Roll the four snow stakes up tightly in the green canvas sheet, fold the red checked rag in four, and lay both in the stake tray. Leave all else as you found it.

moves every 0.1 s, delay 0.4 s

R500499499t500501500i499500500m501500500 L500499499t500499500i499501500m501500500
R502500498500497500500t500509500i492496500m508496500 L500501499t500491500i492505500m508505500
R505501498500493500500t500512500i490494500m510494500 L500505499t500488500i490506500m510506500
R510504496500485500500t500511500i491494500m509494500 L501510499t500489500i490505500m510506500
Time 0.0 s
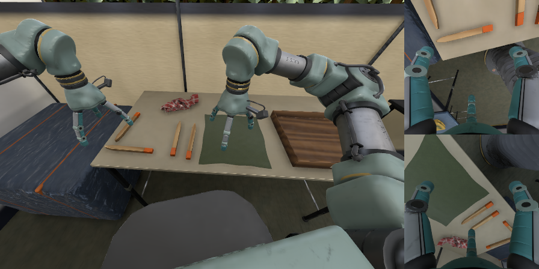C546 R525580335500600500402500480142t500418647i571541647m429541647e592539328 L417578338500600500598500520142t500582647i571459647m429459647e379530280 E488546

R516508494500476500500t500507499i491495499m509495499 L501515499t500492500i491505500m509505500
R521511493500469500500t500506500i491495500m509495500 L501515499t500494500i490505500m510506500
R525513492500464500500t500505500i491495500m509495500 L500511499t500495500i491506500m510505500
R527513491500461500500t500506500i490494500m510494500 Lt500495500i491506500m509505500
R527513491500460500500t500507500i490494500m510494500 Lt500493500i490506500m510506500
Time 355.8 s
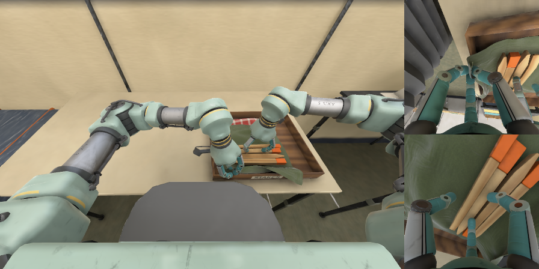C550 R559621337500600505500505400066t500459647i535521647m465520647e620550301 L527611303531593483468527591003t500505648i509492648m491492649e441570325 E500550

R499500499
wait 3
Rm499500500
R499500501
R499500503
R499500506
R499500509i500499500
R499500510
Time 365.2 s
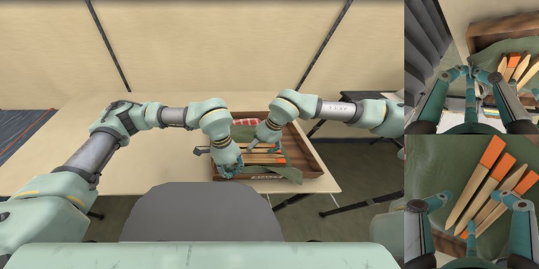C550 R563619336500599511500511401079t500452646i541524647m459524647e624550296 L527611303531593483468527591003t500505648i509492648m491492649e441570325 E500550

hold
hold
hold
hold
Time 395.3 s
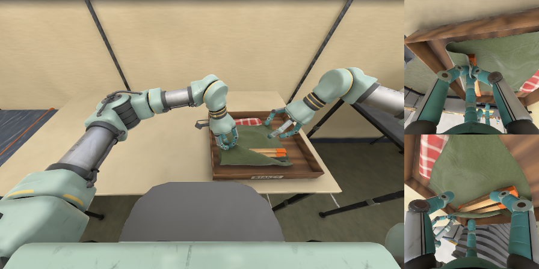C550 R576603343458591502527514405073t500456647i539523647m462522647e635547280 L528612333531594484468527591003t500505648i509492648m491492649e441564326 E500550

R503499477497512489500t500502500i499499500m501500500
R502501477497512489500t500506499i495497499m505497499
R502502476497511489500t500500501i500500501m500500501
R501503477497511490500t500502499i496498499m503498499
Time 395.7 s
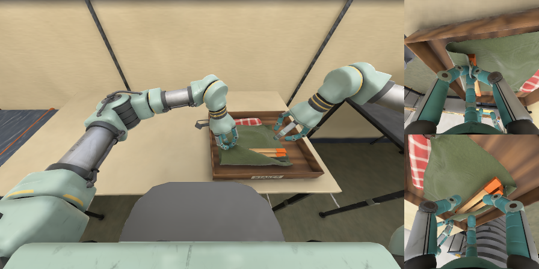C550 R580601335474596504510507401047t500469647i527516646m473516646e637544276 L528612333531594484468527591003t500505648i509492648m491492649e441564326 E500550

R501503478497511490500t500498501i501500501m499500501e499493501
R501503478497511491500e499493501
R501504478497511491500e498496503
R501505481498509492500
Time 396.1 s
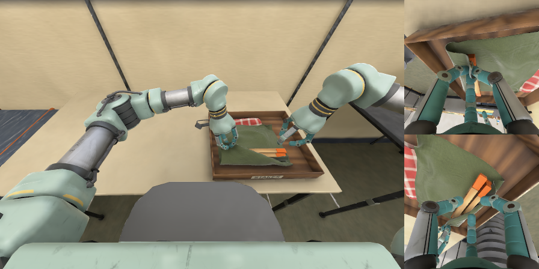C550 R582602329485599503499503400038t500473646i523514646m476514646e638543274 L528612333531594484468527591003t500505648i509492648m491492649e441564326 E500550

R500508484498507493500
R500509489
R499508493
R499505496
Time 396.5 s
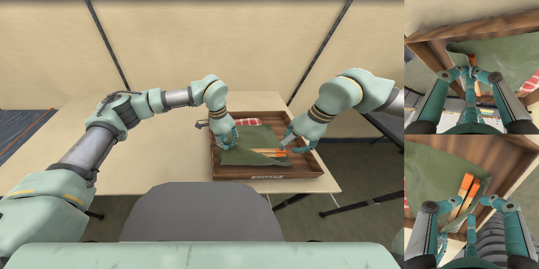C550 R582603323494600502489501401039t500472647i524514647m476514646e638542274 L528612333531594484468527591003t500505648i509492648m491492649e441564326 E500550

R499502498500501499500
hold
hold
R499499499500500500500
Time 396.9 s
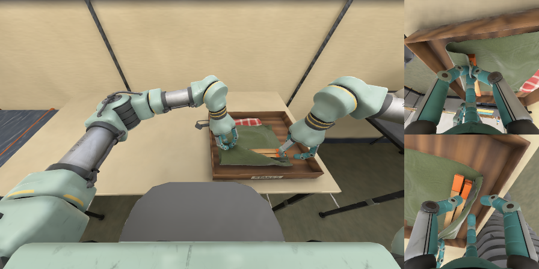C550 R583606319499600500483500401040t500472647i524514647m475514646e638543275 L528613333531594484468527591003t500505648i509492648m491492649e441564326 E500550

hold
R499500499t500504500i497498500m504498500
R500504499t500504499i496498499m503498499
R500510499t500507497i491495496m508496497
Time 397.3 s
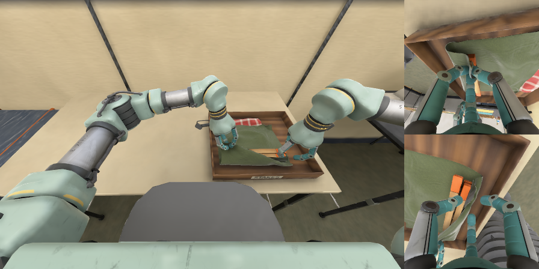C550 R583607319500600500482500402040t500472647i524514647m475514646e638543275 L528613333531594484468527591003t500505648i509492648m491492649e441564326 E500550

R501516499t500502499i498499499m502499499
R501520498t500504499i496498499m505498499
R501518498t500501502i500500502m501500502
R501513498t500502502i499499502
Rt500502501i498499501m501499501
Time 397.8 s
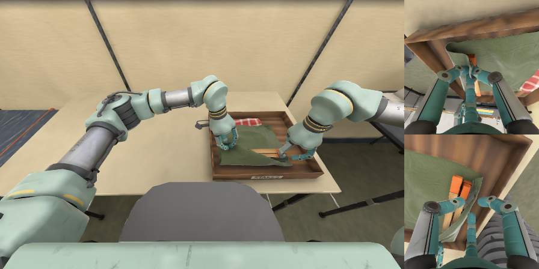C550 R583609319500600500482500402027t500478645i518510645m481511645e638544275 L528613333531594484468527591003t500505648i509492648m491492649e441564326 E500550

R499502499t500505500i496498500m503498500
Rt500506500i496498500m504497500
Rt500505500i496498500m504498500
Rt500505500i496498500m504498500
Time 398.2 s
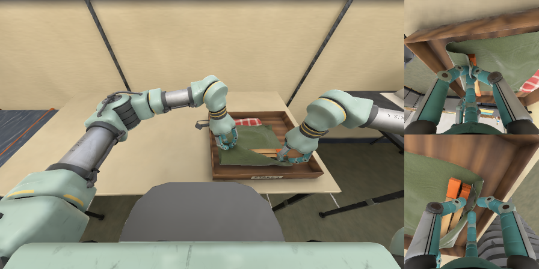C550 R584614319500600500483500402025t500480647i517510647m482511646e638546275 L528613333531594484468527591003t500505648i509492648m491492649e441564326 E500550

Rt500505500i496498500m504498500
Rt500505500i496497500m504497500
Rt500505500i496497500m504497500
Rt500505500i496497500m504497500
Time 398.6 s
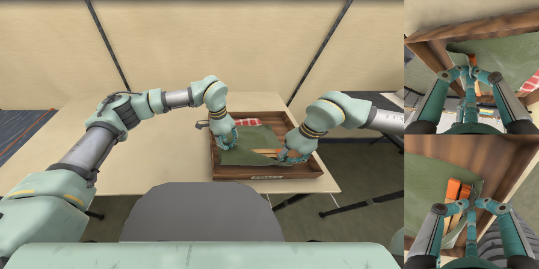C550 R584615319500600500482500402014t500486647i513508647m486508646e638547275 L528613333531594484468527591003t500505648i509492648m491492649e441564326 E500550

Rt500506500i495497500m505497500
Ri494496499m505496499
Rt500502498i493495499m506496499
Ri492494498m507495498
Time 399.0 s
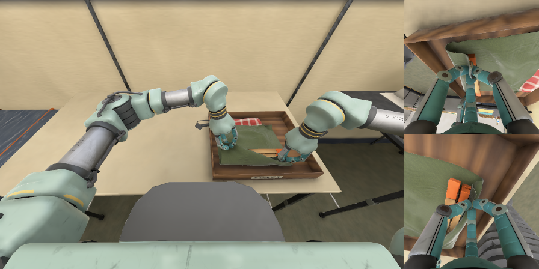C550 R584615319500600500482500402005t500491647i509506647m490506647e638547275 L528613333531594484468527591003t500505648i509492648m491492649e441564326 E500550

Ri497497498m507495498
Rt500508497i493495495m506496496
Rt500513495i489492492m511493493
Rt500516492i484489488m516490488
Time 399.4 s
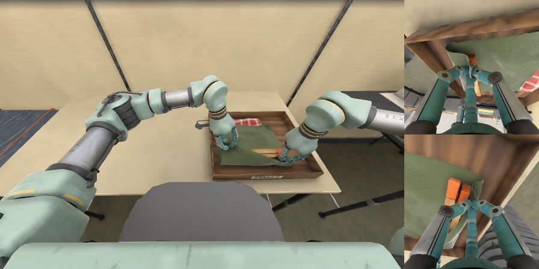C550 R584615319500600500482500402001t500491649i506505649m493505649e638547275 L528613333531594484468527591003t500505648i509492648m491492649e441564326 E500550

Rt500516492i483488488
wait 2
R500497499
R501494499
R504489498
R506483498
R507480498
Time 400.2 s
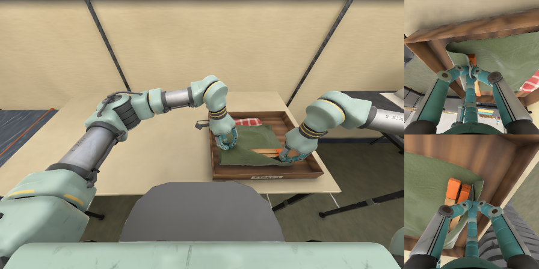C550 R584615319500600500482500402000t500492648i505506648m494505648e638547275 L528613333531594484468527591003t500505648i509492648m491492649e441564326 E500550

R507479498
R506482498
R504486498
R502491498
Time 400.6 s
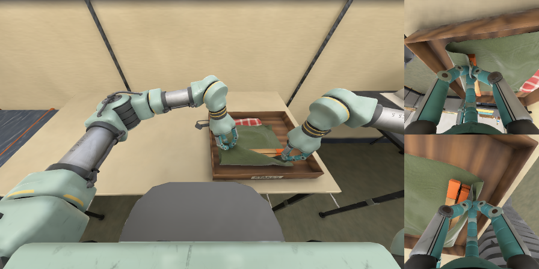C550 R585612319500600500482500402000t500492648i505506648m494505648e638546274 L528613333531594484468527591003t500505648i509492648m491492649e441564326 E500550

R501494499
hold
hold
hold
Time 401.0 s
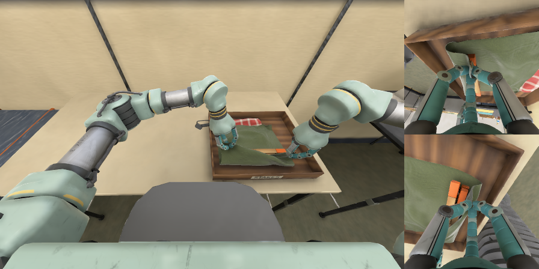C550 R587607318500600500482500402000t500492648i505506648m494505648e639544272 L528613333531594484468527591003t500505648i509492648m491492649e441564326 E500550

hold
hold
hold
hold
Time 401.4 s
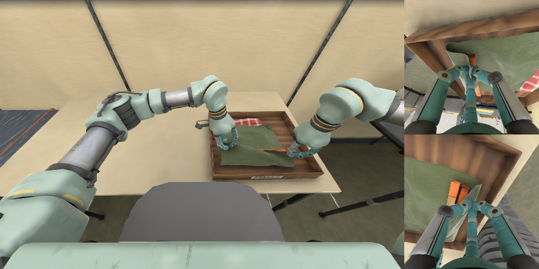C550 R587606318500600500482500402000t500492648i505506648m494505648e639544271 L528613333531594484468527591003t500505648i509492648m491492649e441564326 E500550

R500498501500498500500 L499498499
R502498505500496500500
R505496511500492500500 L499496499
R508496517500488500500 L499496500
R510497521500487500500 L499495501
R510499524500488500500 L499496502
R508503525 L499498503
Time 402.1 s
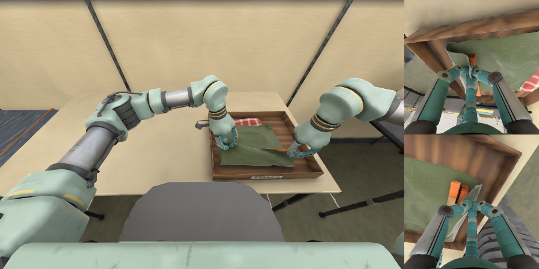C550 R587606319500600500484500401000t500492648i505506648m494505648e639544271 L528612333531594484468527591003t500505648i509492648m491492649e441564326 E500550

R506506524501495500500 L499499504
R504510522 L499501506
R502512519 L499502507
R501514517e492502515 L499504507
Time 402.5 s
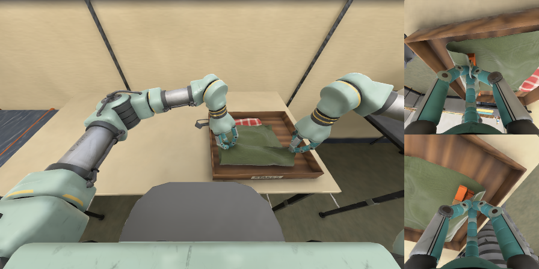C550 R590606324500600500495500400000t500492648i505506648m494505648e638543273 L528612333531594484468527591003t500505648i509492648m491492649e441564326 E500550

R500514514 L499504506
R499512511 L499504505
R499509507 L499502504
R499505504
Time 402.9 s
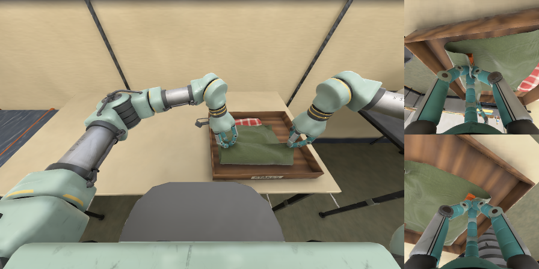C550 R592609332499600500500500400000t500492648i505506648m494505648e637544277 L528612335531594484468527591003t500505648i509492648m491492649e442563326 E500550

hold
hold
L499499499
hold
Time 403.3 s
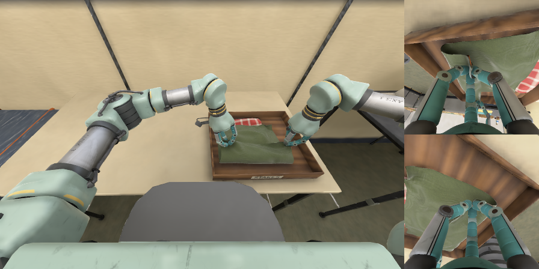C550 R592613336499600500500500400000t500492648i505506648m494505648e635544280 L528613337531594483468527591003t500505648i509492648m491492649e442564326 E500550

hold
Rt500512493i487489490m513491490 Lt500494496i494506495m508508494
Rt500498497i500497495m500498495 Lt500506499i503501498m498502497
Rt500483499i516506498m485506498 Lt500520499i514495499m487496498
Rt500479499i521509499m480510499 Lt500521499i517492500m483493499
Rt500482500i519510501m482510501 Lt500518499m485492500
Rt500492500i510506501m490506501 Lt500508500
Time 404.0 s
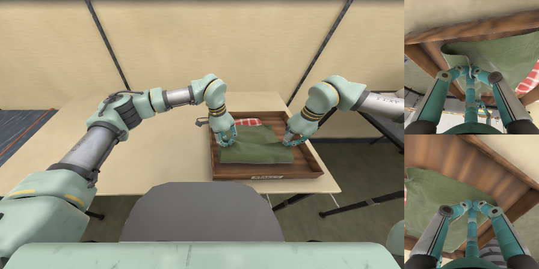C550 R592614336499600501500501400000t500492648i505506648m494505648e635544280 L528614337531594484468527591003t500506648i509493647m491492649e442564326 E500550

Lt500503500m497498500
Rm499500500
hold
hold
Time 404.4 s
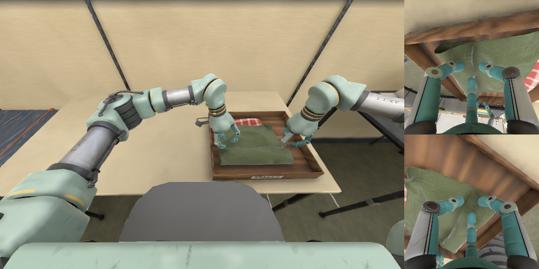C550 R592614336499600501500501400037t500472646i522513646m477513646e635544280 L528614337531594484468527591037t500527647i523487647m477487647e442564326 E500550

hold
R499499500 L499499500
R499500501 L499500501
R499501503 L499501503
R499502506 L499502505
R499502508 L499503508
R499503511 L499503511
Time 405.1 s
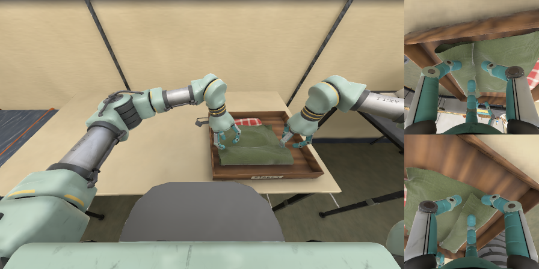C550 R592614336499600501500501400044t500470647i526515647m474515646e635544280 L528614337531594484468527591044t500530647i526485647m474485647e442564326 E500550

R499503512 L499503513
R499503513 L499502515
R499502514 L499500516
R499499516 L499495517
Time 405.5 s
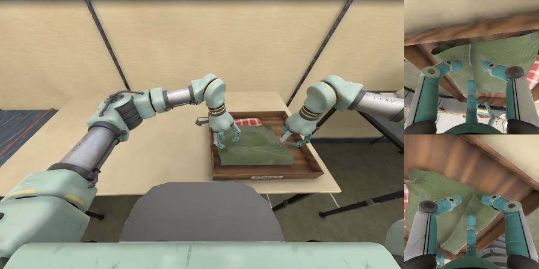C550 R592615339499600501500501400044t500470647i526515647m474515646e634545282 L528615340531594484468527591044t500530647i526485647m474485647e443564326 E500550

R499495517 L499488519
R499490519 L499483520
R499484520 L499481519
R499481519 L499484515
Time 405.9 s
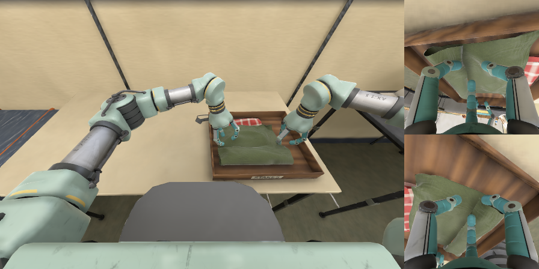C550 R592616342499600500500500400044t500470647i526515647m474515646e632545284 L528615344531594483468527591044t500530647i526485647m474485647e444564326 E500550

R499482516 L499488509
R499486511 L499493504
R499491506
L499497500
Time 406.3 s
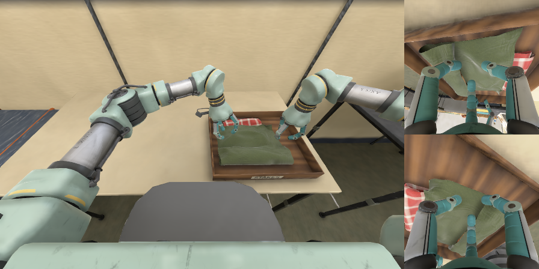C550 R592613348499600500500500400044t500470647i526515647m474515646e630544288 L528611350531594483468527591044t500530647i526485647m474485647e447560326 E500550

hold
hold
hold
R498499503t500504500i496498500m503499500 L499499503501499500500t500495500i496502500m504503500
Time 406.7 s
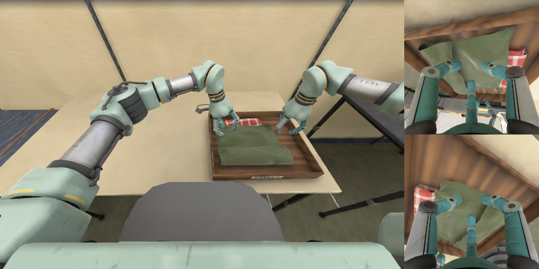C551 R592610352499600501500501400044t500470647i526515647m474515646e628542291 L528609352531594483468527591044t500530647i526485647m474485647e448558326 E500550

R497499508500500501500t500505500i495497500m504498500 L498500508502497501500t500497499i496502499m504502499
R495501519500500503500t500505500i495497500 L497502518505494502500t500493498i491505497m509505497
R493502529500500506500t500505500i496498500m504498500 L496503528507491504500t500498499i498501499m502501499
R492504536500500507500m504498500 L496506534508489505500t500496499i495503498m505503498
R492506537500500507500t500502499i496498498m503499499 L496508535508489505500t500501501i500500501m500500501
R493509533500500506500t500506498i492495497m507496498 L496511530507491504500t500497500i495503499m505503499
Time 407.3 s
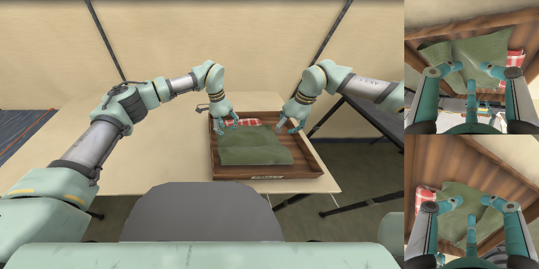C550 R592610354499600501500501400037t500474647i522513647m477513646e626542292 L528609353531594485466526591036t500526646i523487646m477487646e449558327 E500550

R494512525t500500501i500499500m501499500 L496513523506494502500t500502502i503498502m497498502
R496512516t500499501i502501501m499500501 L497512514504496501500t500502501
R497510508501500501500 L497510507
R498506503t500499500m499501501
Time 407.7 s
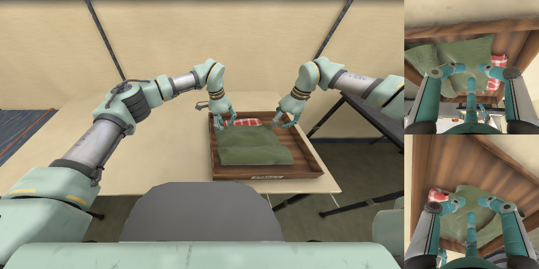C551 R590611362493600500500500400029t500478646i519511646m480512646e622544298 L527611362528596494457518589028t500523645i519489645m482489645e451557326 E500550

L499502500
hold
hold
L499499499500500500500
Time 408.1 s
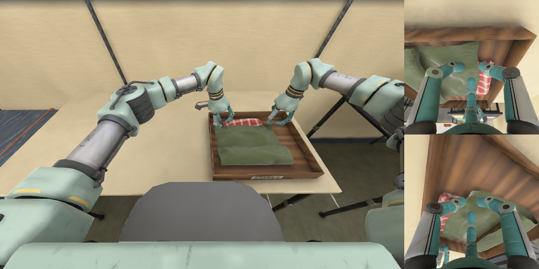C551 R589615369490599500500500400026t500479647i518510646m481511646e617546302 L526615368526596500452513587032t500525647i521488647m479488647e454558326 E500550

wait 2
R499504499 L499501498
R499510500 L499504498
R499516500 L498510499
R499520501t500504500i497498500m504498500 L498515499
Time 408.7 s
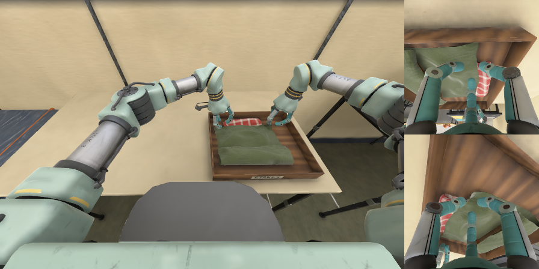C551 R589616369489599500500500400027t500478647i518511646m481511647e617547302 L526616369526597500452513587033t500525647i521488647m479487647e454559326 E500550

R499519501t500505500i496498500m505497500 L498519499
R499516500t500505500 L498520499
R499510500t500505500i496498500m505497500 L498517499
Rt500505500i496498500m505497500 L498511499
